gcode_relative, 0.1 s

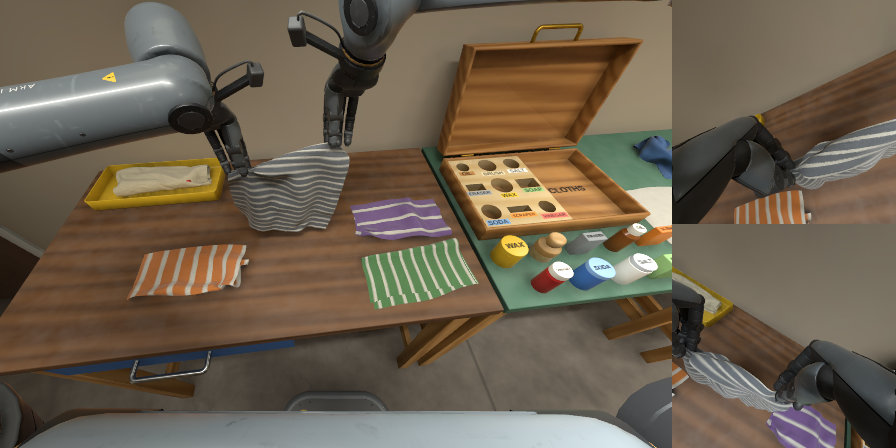R 546 8 1137, -26 13 -96, 96 12 -25, 0, tips 16 45 124, 24 56 126, 6 48 125, -13 47 121. L 523 183 1092, -21 -16 -96, -91 -34 25, 0, tips 15 -34 124, 24 -50 125, 6 -50 126, -13 -48 121. Base. Head 0 52. Camera 126 0 1415, 62 0 -79, 0 -100 0

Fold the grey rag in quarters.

T2 G91 G1 X-0.4 Y-0.1 Z0.0
